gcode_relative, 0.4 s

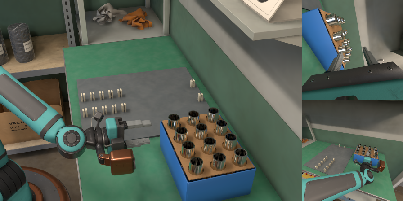R 581 -275 210, 100 1 -6, 6 0 100, 60. Base. Camera 389 -1082 937, 20 78 -59, 97 -25 0

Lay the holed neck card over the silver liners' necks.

M2
